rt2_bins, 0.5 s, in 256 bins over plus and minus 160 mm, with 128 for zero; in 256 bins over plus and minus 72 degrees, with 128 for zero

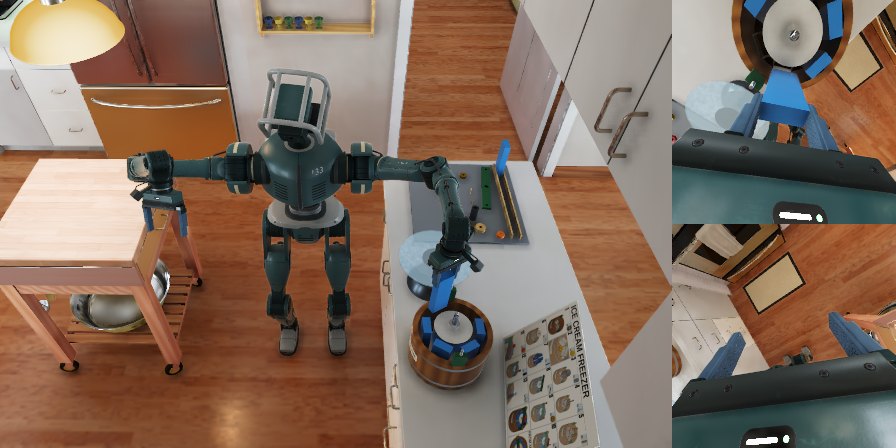R 390 -380 372, 42 0 -91, -32 -94 -15, 110. L 533 434 318, 0 0 -100, 48 -88 0, 54. Base. Camera 1431 125 1507, -68 0 -73, 0 100 0

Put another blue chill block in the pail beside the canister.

0 128 128 128 128 128 128 0 128 128 59 128 128 128 147 128 128 128
